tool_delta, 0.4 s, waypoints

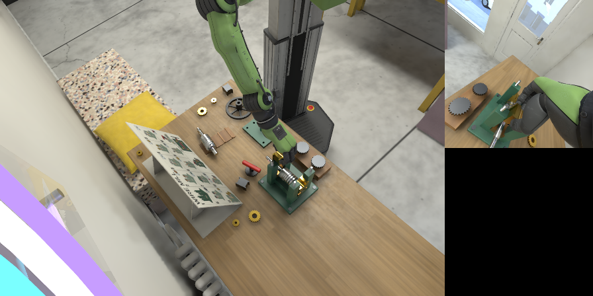R 101 879 475, -2 100 -2, 67 0 -75, 25, tips 15 26 124, 21 66 125, 3 66 125, -13 66 121. Base. Camera 1071, -10 86 50, 99 11 0

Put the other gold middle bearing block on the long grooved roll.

R501500514500500500485t500521494i500488496m500493498r500498499 B500500500
